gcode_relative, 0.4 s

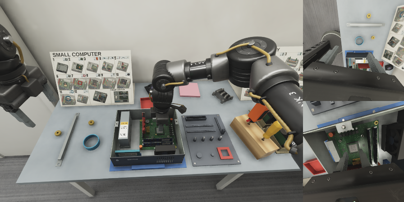R 519 -65 66, 0 0 -100, -100 0 0, 33. L 430 311 306, 0 0 -100, 97 -23 0, 87. Base. Head -3 47. Camera 130 -4 649, 68 -4 -73, -5 -100 0

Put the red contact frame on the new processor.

T1 G91 G1 X-22.1 Y-50.6 Z56.8 A0.0 B0.0 C0.0 S63.7
